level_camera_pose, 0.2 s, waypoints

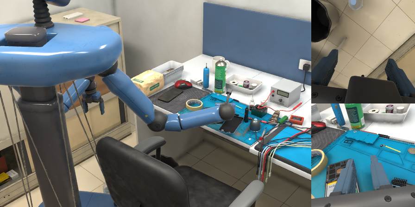R 308 967 1685, 11 38 92, 99 0 -12, 30. L -404 1090 1894, 4 100 2, -95 3 31, 94. Base. Camera 1774, -2 49 87, 100 4 0
R577742671511538592599500488030 L399772723504600502405503531094 B500500500

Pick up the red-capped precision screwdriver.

R578741671511538592599500488030
